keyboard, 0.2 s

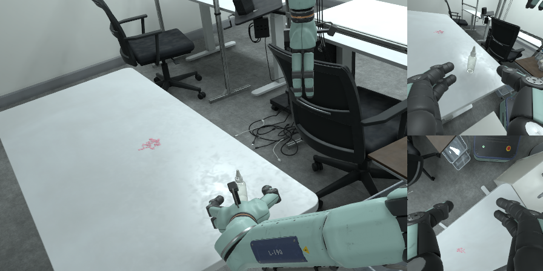R 199 558 1147, 0 100 0, -25 0 -97, 92, tips 0 -59 177, 15 55 178, -15 55 178. L -12 701 848, 3 38 92, 97 -22 6, 92, tips 0 59 177, 15 -55 178, -15 -55 178. Camera 831, -8 51 85, 99 15 0

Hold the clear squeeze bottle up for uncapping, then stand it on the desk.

R> x2 thumb 0 -6 0 index 0 6 0 middle 0 6 0 L> a5 f23 w11 i7 e2 j6 x2 thumb 0 5 1 index 0 -5 0 middle 0 -5 0
